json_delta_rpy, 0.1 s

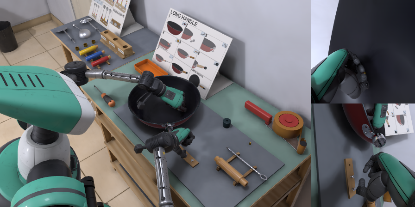R 552 -1 51, 45 -16 -88, 44 89 6, 8, tips 18 31 106, 18 63 108, 6 43 74, -10 40 66, -22 39 59. L 616 252 12, 36 28 -89, -63 78 -1, 0, tips 17 -35 106, 19 -53 108, 7 -44 67, -10 -40 59, -21 -39 54. Base. Camera 298 -659 952, 17 71 -68, 95 -30 -8

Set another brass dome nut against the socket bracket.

{}
